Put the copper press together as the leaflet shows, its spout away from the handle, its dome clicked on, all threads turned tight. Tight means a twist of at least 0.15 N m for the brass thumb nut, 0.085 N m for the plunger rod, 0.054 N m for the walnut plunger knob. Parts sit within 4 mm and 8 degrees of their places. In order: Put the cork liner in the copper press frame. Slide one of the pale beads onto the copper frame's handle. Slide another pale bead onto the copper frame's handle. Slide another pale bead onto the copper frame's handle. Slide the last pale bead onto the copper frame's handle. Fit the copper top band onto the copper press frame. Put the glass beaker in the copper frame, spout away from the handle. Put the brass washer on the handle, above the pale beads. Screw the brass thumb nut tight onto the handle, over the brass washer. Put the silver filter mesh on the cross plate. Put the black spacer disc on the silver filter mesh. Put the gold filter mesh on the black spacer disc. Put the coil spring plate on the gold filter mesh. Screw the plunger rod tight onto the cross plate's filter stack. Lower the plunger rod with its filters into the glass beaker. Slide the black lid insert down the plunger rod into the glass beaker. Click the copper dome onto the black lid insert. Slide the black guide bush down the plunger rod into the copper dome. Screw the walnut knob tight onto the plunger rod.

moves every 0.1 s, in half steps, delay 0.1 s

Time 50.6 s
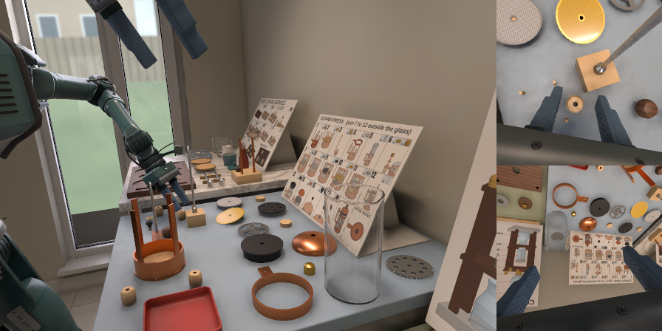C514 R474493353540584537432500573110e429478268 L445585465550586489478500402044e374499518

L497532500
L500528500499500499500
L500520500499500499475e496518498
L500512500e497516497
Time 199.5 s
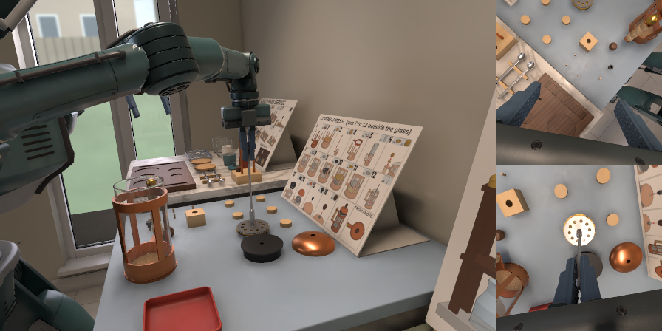C514 R494546438500600501600500498005e467490367 L424518492531591472432500426098e345508521

R501510499500620500500
R501510499500620500500
R500510500500620500500
R500510500499620501500
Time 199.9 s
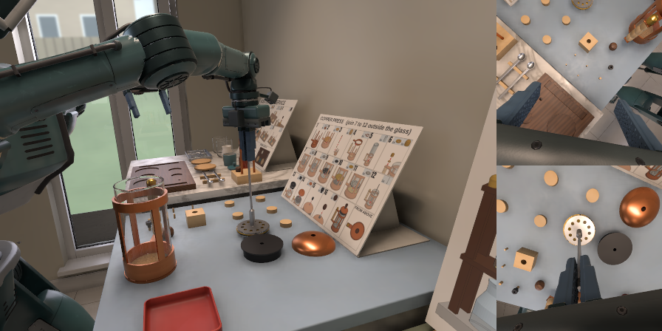C514 R494546438500600501561500421005e466488367 L424518492531591472432500426098e345508521

R500510500499620501500
R499510499500620500500
R499510499500620500500
R500510500499620501500
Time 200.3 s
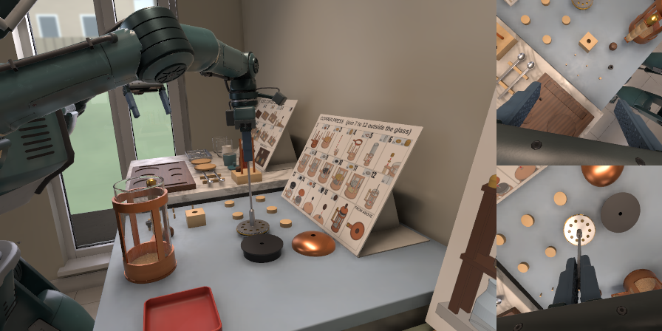C514 R494546438501600500476501403005e465485368 L424518492531591472432500426098e345508521

R500510500499620501500
R499510501499620501500e490486509
R497510500499620501500
R499510501499620501500
